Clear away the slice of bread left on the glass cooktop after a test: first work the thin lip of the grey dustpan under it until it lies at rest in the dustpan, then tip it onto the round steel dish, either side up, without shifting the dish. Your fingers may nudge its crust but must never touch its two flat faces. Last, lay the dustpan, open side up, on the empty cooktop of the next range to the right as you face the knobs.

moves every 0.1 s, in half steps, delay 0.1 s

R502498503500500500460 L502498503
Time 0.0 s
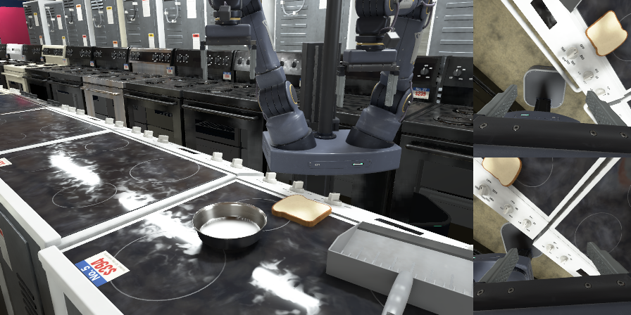C519 R492530484500600500400500497110e506476561 L575545463500600500400500496110e624481524

R510506490498502501460
R523516467497508500460
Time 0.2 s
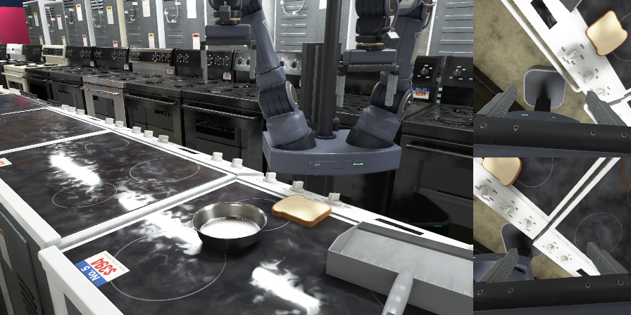C519 R493531483500600500400500497110e506476560 L575545463500600500400500497110e624481524

R537528443494514499500
R548538422492518499460
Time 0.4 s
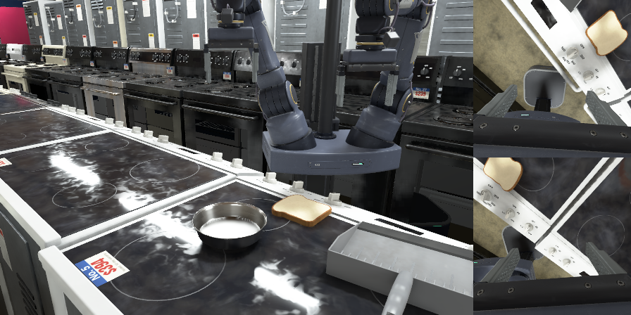C519 R495533479500600499400500500098e505476559 L575545464500600500400500496110e624481524

R556544413490518500460
R557546410489520499467
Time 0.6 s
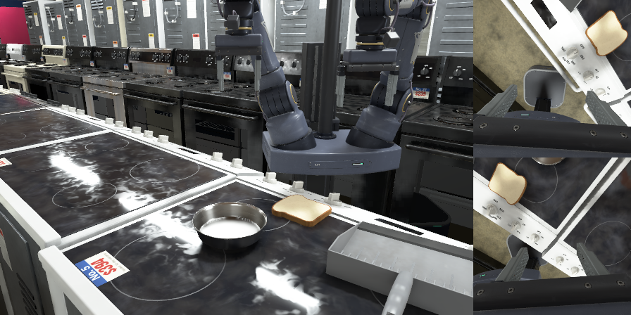C519 R500537470500600496400501507070e503477553 L575545463500600500400500496110e624481524

R558546409489520499500
R557546410489520499500
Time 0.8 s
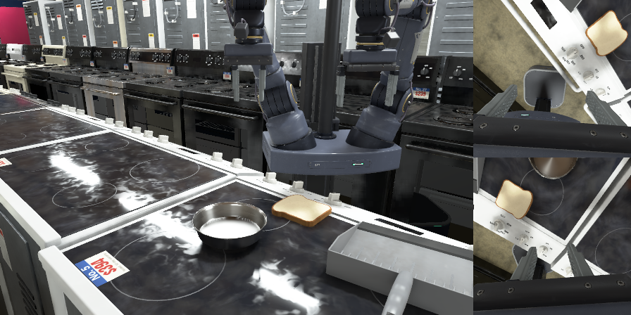C519 R506542460500600493401501514044e502479545 L575545463500600500400500496110e624481524

R557544410489520499500
R557546407489522499500
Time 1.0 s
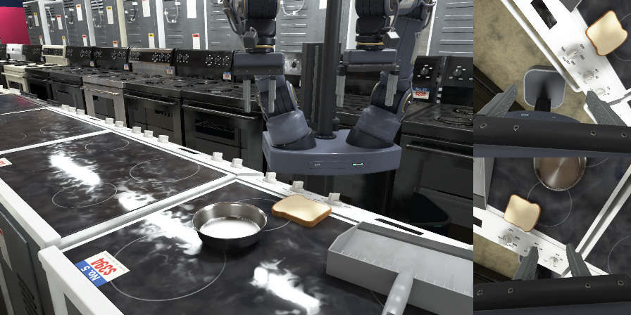C519 R513549448500599488403503523044e502482532 L575545463500600500400500496110e624481524

R554544410490522500500
R554546410490520500500
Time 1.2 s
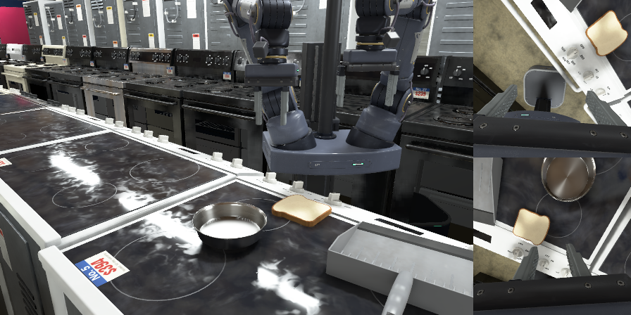C519 R519554439499599486405503531044e503485523 L575545463500600500400500496110e625481524

R555544408489520499500
R557546407487520500500
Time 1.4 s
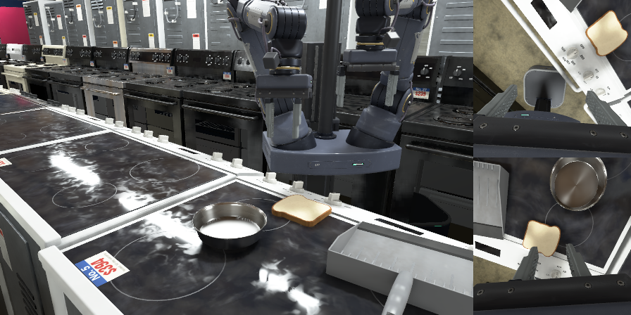C519 R525559429498598482407505537044e507489514 L575545463500600500400500496110e625481524

R554544410487520500500
R553546408489520499500
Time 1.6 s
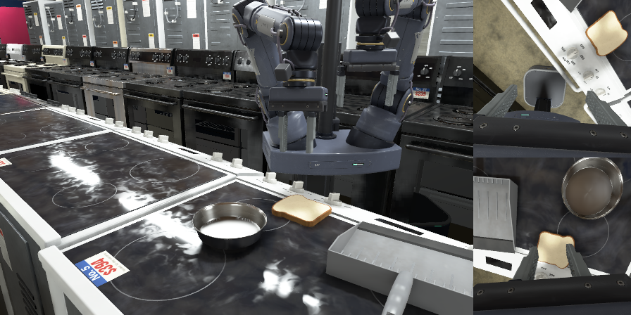C519 R529562421497598480410506542044e509491510 L575545463500600500400500496110e625481524

R549546411490520500500
R548546409490518500500
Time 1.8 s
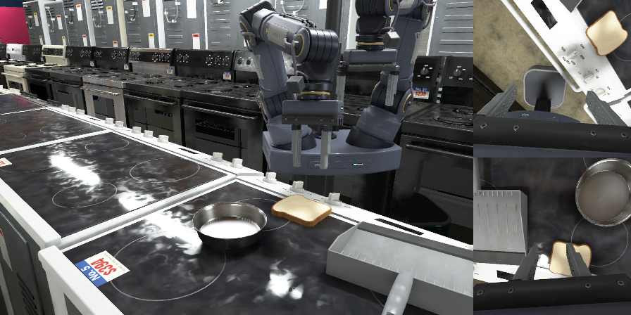C519 R534568412496597477413508549044e513496502 L575545463500600500400500496110e625481524

R536546416493514501500
R520548421494508499500
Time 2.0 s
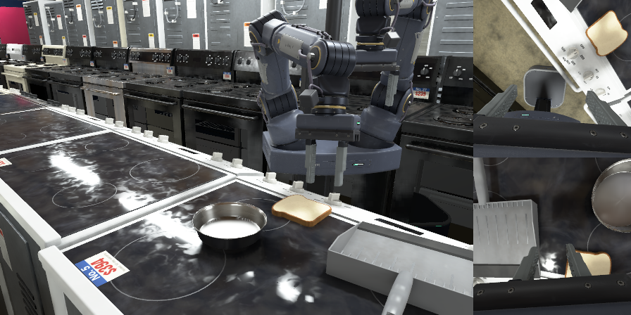C519 R540574400494596474417510555044e522506490 L575545463500600500400500496110e625481524

R505544432
R500540442
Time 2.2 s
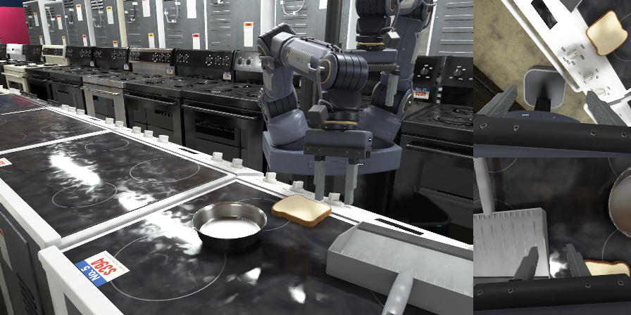C519 R541578394494596474417510556044e524510487 L575545463500600500400500496110e625481524

R499528463498500501500
R499510486
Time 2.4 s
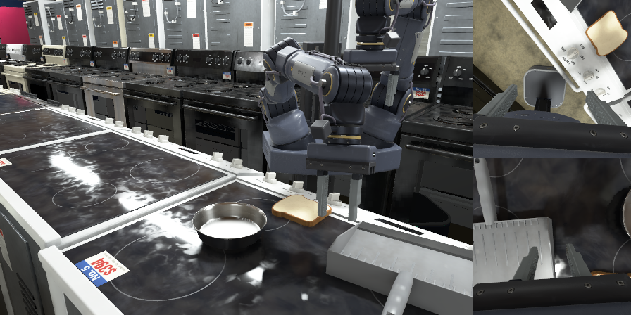C519 R541583388494596474417510556044e529521481 L575545463500600500400500496110e625481524

hold
hold
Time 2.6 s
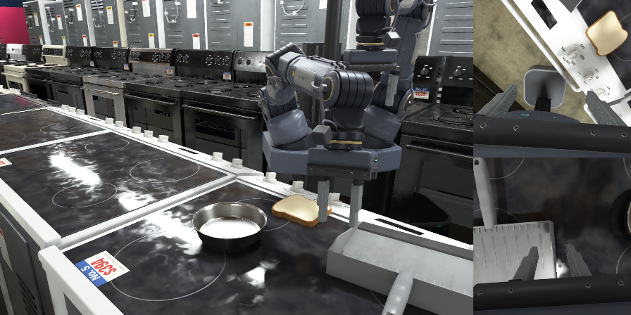C519 R541583388494596473417510556044e529522481 L575545463500600500400500496110e625481524

hold
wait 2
R501496504
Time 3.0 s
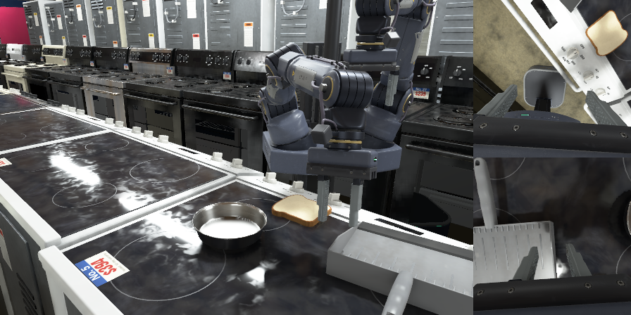C519 R541583387494596473417510555044e529522481 L575545463500600500400500496110e625481524

hold
hold
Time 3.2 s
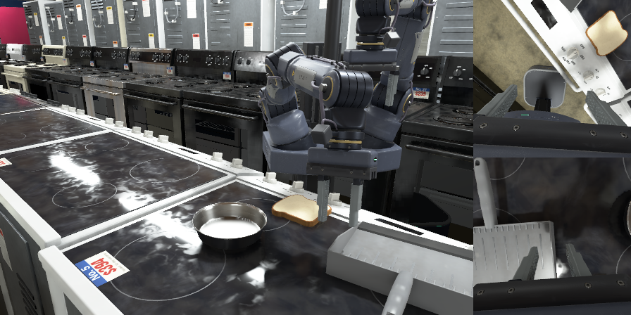C519 R541582388494596473417510555044e529522481 L575545463500600500400500496110e625481524

hold
R500518497
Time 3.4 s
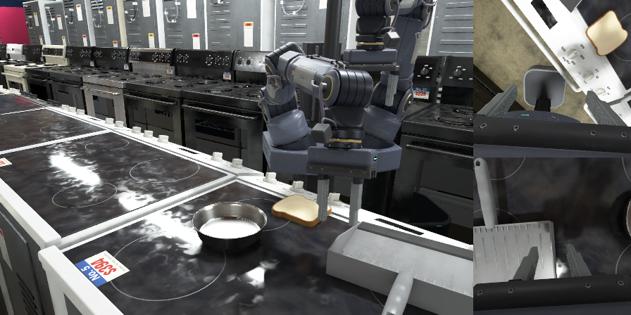C519 R541582388494596473417510555044e529522481 L575545463500600500400500496110e625481524

R498536491
R497550487
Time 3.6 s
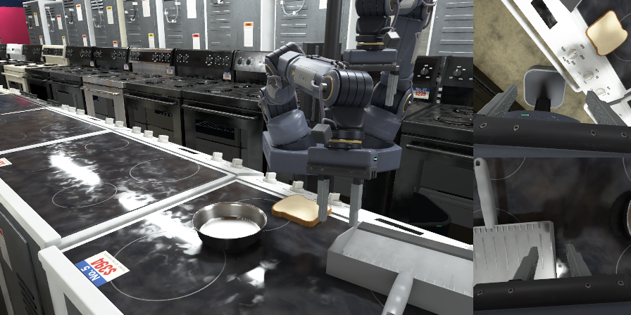C519 R541585387494596473417510555044e529524480 L575545463500600500400500496110e625481524

R496550485
R497548487
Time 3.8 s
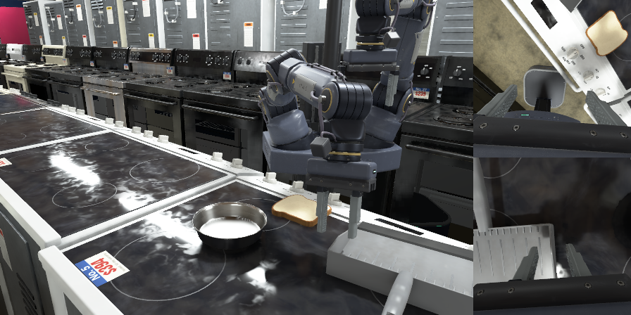C519 R540590385494596473417510555044e530529478 L575545463500600500400500496110e625481524

R497542490
R498524494
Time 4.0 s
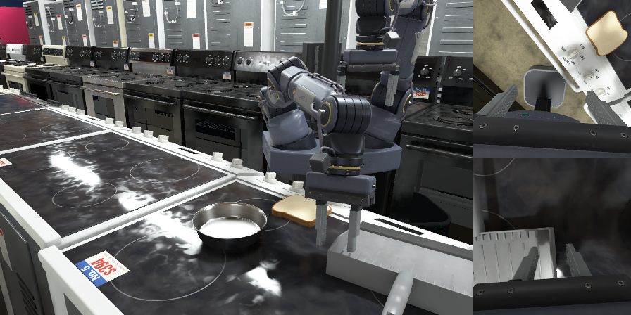C519 R540594384494596473417510555044e531531477 L575545463500600500400500496110e625481524

hold
hold
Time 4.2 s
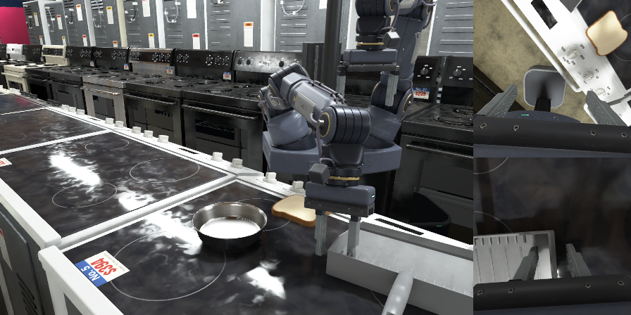C519 R539598383494596473417510555044e531534476 L575545463500600500400500496110e625481524

hold
R501498504
